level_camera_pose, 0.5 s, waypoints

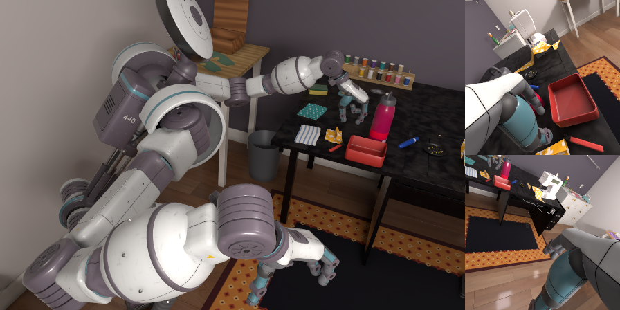R 131 609 473, 0 100 0, 90 0 43, 119, tips 21 -14 152, 30 130 154, 6 130 155. L 525 770 1424, 1 100 0, -98 1 18, 20, tips 21 -30 153, 23 -86 155, 9 -54 92. Base. Camera 1643, 3 56 83, 100 -5 0
R533652368500600500590500543119t500500500i500500500m500500500 L631692606501600500402501518020t500500500i500500500m500500500 B500500500

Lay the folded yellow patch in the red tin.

L627706620501600500405501530021i500499500
